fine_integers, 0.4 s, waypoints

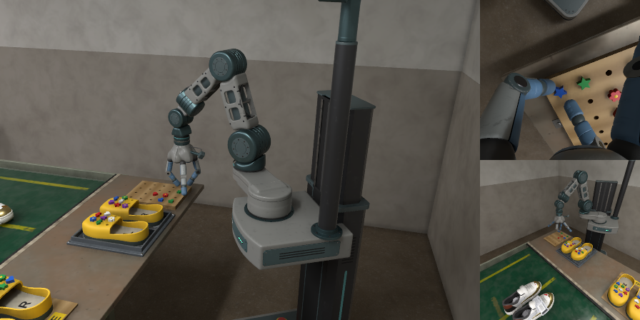R 283 -373 29, 0 0 -100, 99 -10 0, 25, tips 0 -22 157, 124 0 139, 0 22 158, -124 0 138. Base. Camera 451 1114 722, -24 -90 -37, -97 25 2
28336,-37272,2947,23308,21051,-17,2517,0,-2215,15743,12357,0,13857,0,2202,15765,-12368,0,13846,0,0,0

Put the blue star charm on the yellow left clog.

28371,-37271,1781,23316,21041,-22,2526,0,-2219,15740,12395,0,13837,0,2136,15762,-12413,0,13841,4,0,-3
